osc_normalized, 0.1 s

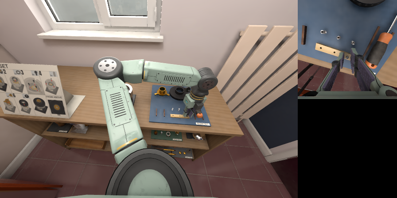R 559 -217 38, 0 0 -100, 27 -96 0, 18. Base. Camera 235 1 522, 67 1 -74, 1 -100 0

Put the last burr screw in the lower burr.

[0.000, 0.000, 0.000, 0.000, 0.000, 0.000, 1.00, 0.000, 0.000, 0.000]
